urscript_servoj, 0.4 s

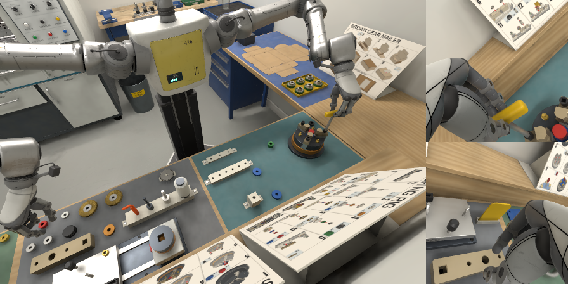R joints 54 112 -73 106 -112 49 -108, 474 -614 170, 0 1 -100, 71 -70 0, 10, tips 16 33 135, 17 71 136, 7 47 81, -11 43 71. L joints 50 97 -59 121 71 -41 35, 592 438 211, 3 0 -100, -97 26 -3, 11, tips 16 -37 134, 25 -64 136, 9 -64 135, -11 -47 60. Torso joints 770. Camera 897 -240 732, -60 27 -75, 47 88 -6
servoj([0.9388, 1.9548, -1.2783, 1.8544, -1.9610, 0.8502, -1.8931]) # right
rq_move(230) # right
set_thumb([0.016, 0.033, 0.135]) # right
set_index([0.017, 0.071, 0.136]) # right
set_middle([0.007, 0.047, 0.081]) # right
set_ring([-0.011, 0.043, 0.071]) # right
servoj([0.8758, 1.7011, -1.0340, 2.1193, 1.2446, -0.7156, 0.6104]) # left
rq_move(228) # left
set_thumb([0.016, -0.037, 0.134]) # left
set_index([0.025, -0.064, 0.136]) # left
set_middle([0.009, -0.064, 0.135]) # left
set_ring([-0.011, -0.047, 0.060]) # left
set_torso([0.770])

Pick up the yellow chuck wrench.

rq_move(229) # right
set_index([0.017, 0.072, 0.136]) # right
servoj([0.8737, 1.7007, -1.0346, 2.1202, 1.2407, -0.7141, 0.6129]) # left
rq_move(219) # left
set_thumb([0.016, -0.035, 0.134]) # left
set_index([0.027, -0.067, 0.135]) # left
set_middle([0.007, -0.067, 0.135]) # left
set_ring([-0.011, -0.046, 0.061]) # left
